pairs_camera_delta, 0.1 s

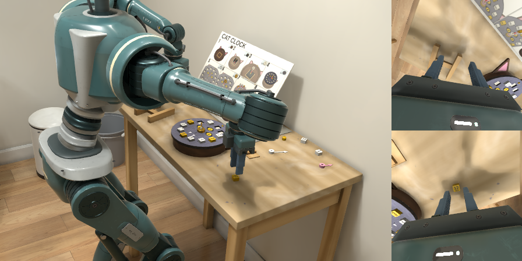R 120 105 1272, -4 88 48, 30 47 -83, 31. L -87 -160 1636, -5 88 47, 83 30 -46, 60. Base. Camera 1519, 4 -88 -47

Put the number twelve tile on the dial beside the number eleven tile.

R: position x=+0 y=+7 z=+5 rotation rx=+0.0 ry=-0.4 rz=-0.2
